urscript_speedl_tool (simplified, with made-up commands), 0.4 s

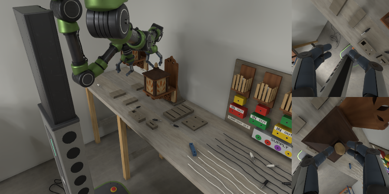R 57 566 1447, 29 96 1, 96 -29 0, 33, tips 0 -26 145, 12 24 146, -12 25 147. L -170 596 1392, -34 93 16, 89 37 -26, 44, tips 0 31 145, 12 -30 146, -12 -30 146. Base. Camera 1711, -1 50 87, 100 3 0

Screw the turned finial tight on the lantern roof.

right: speedl(in_tool([-0.002, 0.003, -0.001, 0.01, 0.53, -1.80]), a=5)
right: rq_move(187)
right: set_thumb([0.000, 0.000, 0.000])
right: set_index([0.000, 0.000, 0.000])
right: set_middle([0.000, 0.000, 0.000])
left: speedl(in_tool([0.000, 0.000, 0.000, 0.00, 0.00, 0.00]), a=5)
left: rq_move(167)
left: set_thumb([0.000, 0.000, 0.000])
left: set_index([0.000, 0.000, 0.000])
left: set_middle([0.000, 0.000, 0.000])
set_base([0.000, 0.000, 0.000])
